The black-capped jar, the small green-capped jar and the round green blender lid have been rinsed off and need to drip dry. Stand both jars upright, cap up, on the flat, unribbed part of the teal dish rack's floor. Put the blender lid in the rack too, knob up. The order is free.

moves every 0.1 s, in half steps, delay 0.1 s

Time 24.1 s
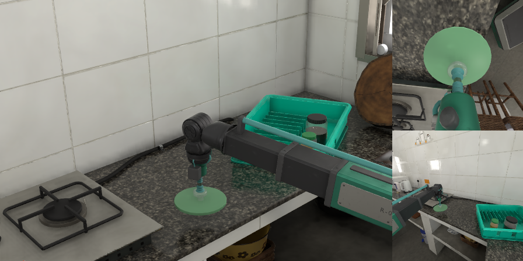C524 R499699602500600500591500457000e520654588

R520490537500506500500
R532484560500508500500
R539480577500510500500
R545478585500512500500
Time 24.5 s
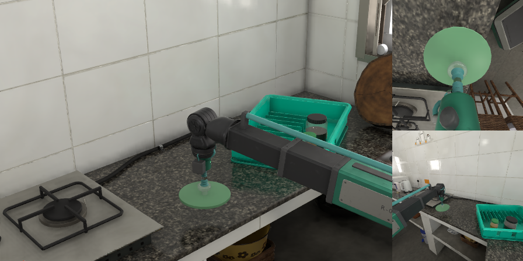C524 R504697610500600500589500454000e523652594

R546478589500512500500
R549476590500512500500
R549476590502514499500
R548478588501514497500
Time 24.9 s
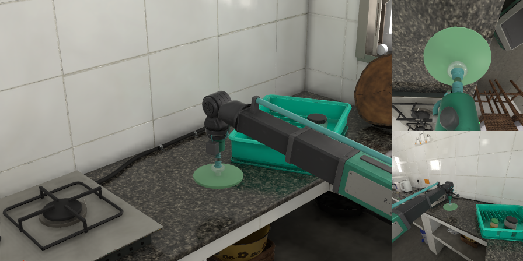C524 R514692629499600500584500446000e532648612

R547478591499512498500
R547478591500512500500
R548478593500512500500
R550480592500512500500
